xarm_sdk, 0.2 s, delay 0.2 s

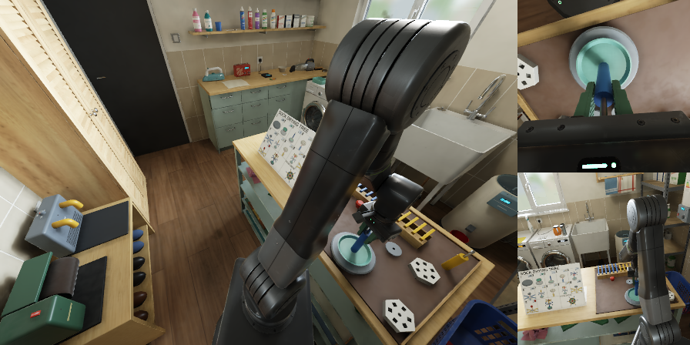R 261 -307 139, 0 0 -100, 90 44 0, 23. Base. Camera -87 9 712, 73 10 -68, 13 -99 0
arm.set_servo_cartesian([260.6, -306.6, 138.9, -180.0, -0.1, 116.1])
arm.set_gripper_position(180)
base.move(0.0, 0.0, 0.0)

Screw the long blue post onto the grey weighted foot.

arm.set_servo_cartesian([260.4, -305.8, 138.4, -180.0, -0.2, 63.7])
arm.set_gripper_position(108)
base.move(0.1, 0.0, 0.0)
